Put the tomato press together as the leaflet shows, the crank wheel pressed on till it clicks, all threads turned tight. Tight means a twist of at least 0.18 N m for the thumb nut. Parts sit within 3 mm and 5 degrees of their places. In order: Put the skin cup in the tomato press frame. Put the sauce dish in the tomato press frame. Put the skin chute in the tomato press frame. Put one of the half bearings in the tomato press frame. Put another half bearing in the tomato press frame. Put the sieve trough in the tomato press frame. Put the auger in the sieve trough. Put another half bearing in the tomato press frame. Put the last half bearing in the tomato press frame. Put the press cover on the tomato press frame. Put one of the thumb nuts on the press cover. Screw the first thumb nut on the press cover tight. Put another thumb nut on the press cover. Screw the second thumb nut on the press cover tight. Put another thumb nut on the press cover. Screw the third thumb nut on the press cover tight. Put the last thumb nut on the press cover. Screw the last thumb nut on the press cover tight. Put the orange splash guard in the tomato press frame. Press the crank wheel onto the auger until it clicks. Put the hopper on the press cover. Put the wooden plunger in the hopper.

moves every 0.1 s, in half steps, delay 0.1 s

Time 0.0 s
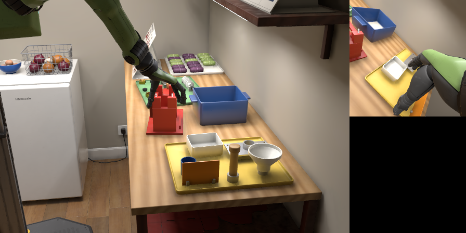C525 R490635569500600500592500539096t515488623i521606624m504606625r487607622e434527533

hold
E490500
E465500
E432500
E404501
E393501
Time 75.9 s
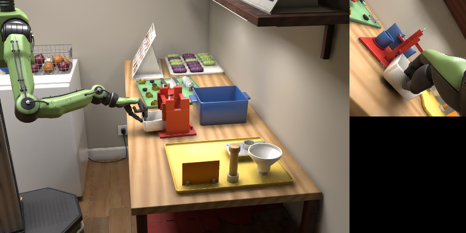C525 R465683641553583484583454531000t515539624i524554625m506552626r490543556e356655603

R539498509499500494500
R537496510500502496500
R537496510498502496500
R536496508498502496500
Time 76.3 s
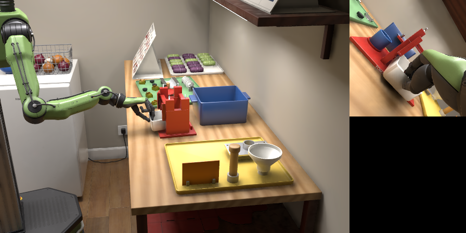C525 R474683643556581483582451531000t515539624i524554625m506552626r490543556e361660611

R534494507498500496500
R528494505500500496500
R517496503
hold
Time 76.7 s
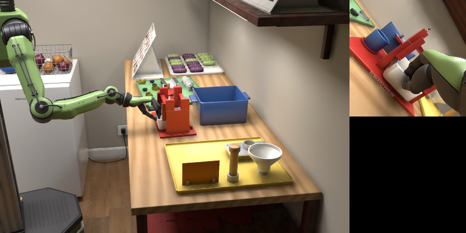C525 R479683644557580482581449530000t515538624i524554625m506552626r490543556e365661616

hold
hold
hold
hold
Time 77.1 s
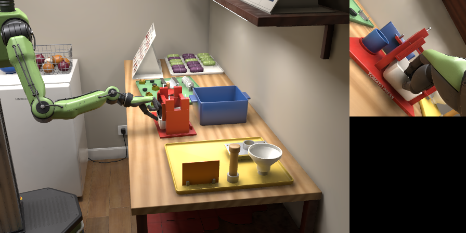C525 R479682644557580482581449530000t515539624i524554625m506552626r490543556e365661616

R499498498
hold
hold
hold
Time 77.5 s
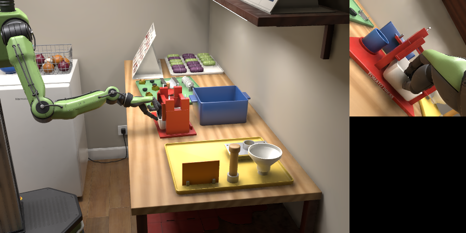C525 R479682644557580482581449530000t515539624i524554625m506552626r490543556e365661615

R508498503492500501500
R512498508486500504500
R510500509487502506500
R504504505492502506500
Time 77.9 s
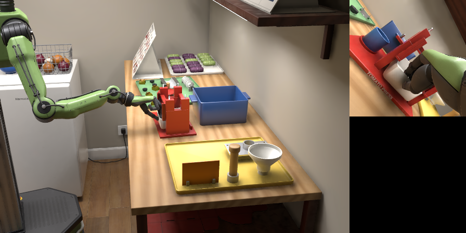C525 R481683645555580476582453533000t515538624i524554625m506552626r490543556e367662619

R501508497495500504500
R504508494496500502500
R504504494
Rt500513496m499490495
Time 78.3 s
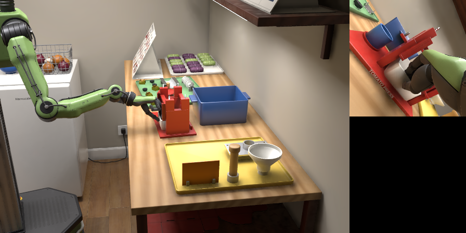C525 R481684644554580474583456534000t515539624i524554625m506552626r490543556e368663620

hold
hold
Rt500506498i499498499m500495497
Rt500499500i500499500m500500499
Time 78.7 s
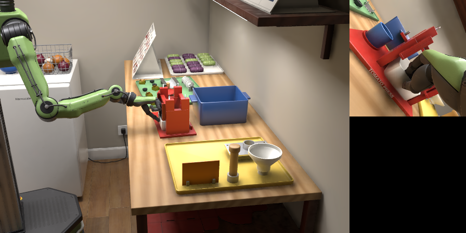C525 R481684644553580474583456534000t516539624i524554625m506553626r490543556e368663620

Rt500498500i500501500m500501500
Rt500497500i500502500m500502500
R500500500t500496500i500504500m500503500
Rt500493500i500508500m500510499r500499502
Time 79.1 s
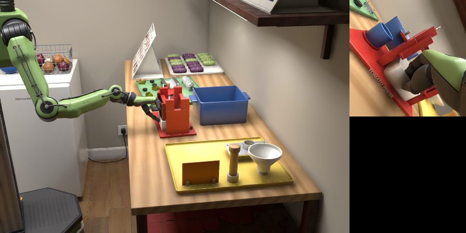C525 R481684644554580474583456534005t516536624i524556625m506555626r490543556e368663620

Ri500506500m500509499r500499505
Rt499497500i500504500m500506499r500498508
Rr500498506
Ri500501500r500499505
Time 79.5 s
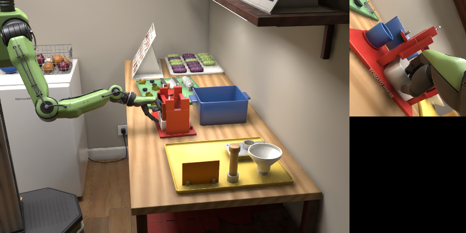C525 R481684644554580474583456534018t515530624i524562625m506564625r490541562e368663620

hold
Rr500500502
R499496498502496495500
R497492497509490485500
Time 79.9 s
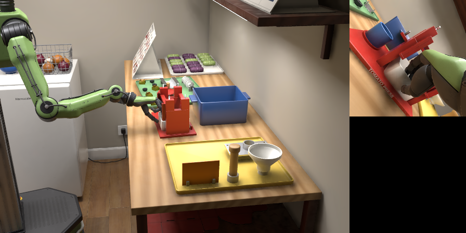C525 R482684644555580475582455535018t515531624i524563625m506564625r490540566e367662620

R491486495512486482500
R482482493510488487500
R475476494
R472470495504496498500
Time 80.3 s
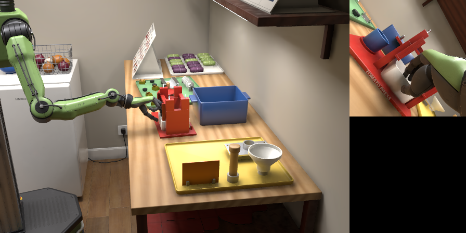C525 R479681643564576484575445538018t515531624i524563625m506564625r490540566e363659611

R474474496
R486486498
hold
R501500502500500500500
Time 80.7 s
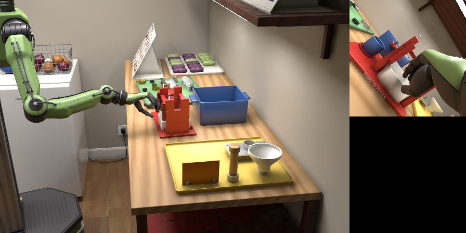C525 R475676642564576486574445538018t515531624i524563625m506564625r490540566e361656606

hold
hold
R494482487498502501500t500495500i500504500m500504500
R489460474497506503500t500487500i500513500m500512500
